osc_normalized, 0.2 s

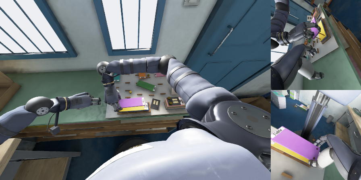R 383 -36 98, -6 -18 -98, -95 31 0, 52, tips 16 11 124, 25 78 125, 6 78 125, -10 43 56, -22 42 51. L 437 119 109, 38 -11 -92, 10 99 -8, 72, tips 15 -3 124, 24 -90 125, 6 -90 126, -10 -40 66, -21 -39 60. Base. Head -23 55. Camera 117 -28 597, 53 -22 -82, -39 -92 0

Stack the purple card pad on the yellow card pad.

[-0.008, -0.003, -0.006, 0.015, -0.006, -0.001, 0.23, 0.000, 0.000, 0.000, 0.000, 0.000, 0.000, 0.000, 0.000, 0.000, 0.000, 0.000, 0.000, 0.000, 0.000, 0.000, 0.000, 0.000, 0.000, 0.000, 0.000, 0.000, -0.49, 0.000, 0.000, 0.000, 0.000, 0.000, 0.000, 0.000, 0.000, 0.000, 0.000, 0.000, 0.000, 0.000, 0.000, 0.000, 0.000, 0.000, 0.000, 0.000, 0.000]
